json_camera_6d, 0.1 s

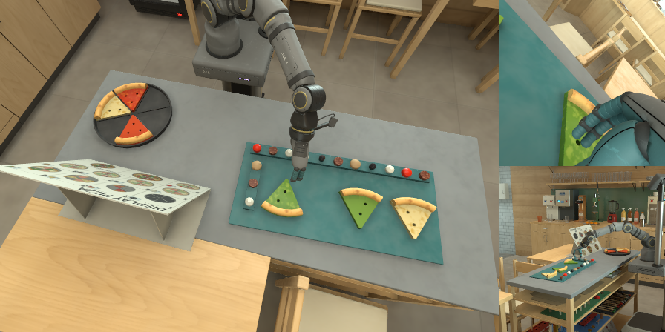R 140 12 755, 2 42 91, -19 89 -41, 34, tips 13 16 105, 18 62 105, 4 62 105. Base. Camera 763, -1 -42 -91
{"arm": {"position": [0.140, 0.012, 0.755], "rotation": [0.982, 0.165, -0.093, -0.189, 0.893, -0.408], "gripper": 0.034, "thumb": [0.013, 0.016, 0.105], "index": [0.018, 0.062, 0.105], "middle": [0.004, 0.062, 0.105]}, "base": [0.000, 0.000, 0.000]}

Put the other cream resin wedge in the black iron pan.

{"arm": {"position": [0.140, 0.012, 0.756], "rotation": [0.982, 0.166, -0.091, -0.189, 0.893, -0.408], "gripper": 0.034, "thumb": [0.013, 0.015, 0.105], "index": [0.018, 0.062, 0.105], "middle": [0.004, 0.062, 0.105]}, "base": [0.000, 0.058, 0.000]}
